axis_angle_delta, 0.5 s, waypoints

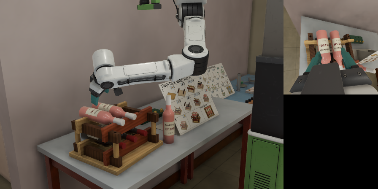R 478 448 287, 58 -35 -74, 8 -87 48, 66. Base. Camera -434 1189 619, 65 -71 -27, -74 -67 -3

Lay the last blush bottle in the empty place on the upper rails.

position: -0.1 0.0 0.1; rotation: 0.49 0.79 0.37 0.5
base: -11.3 -5.1 0.0
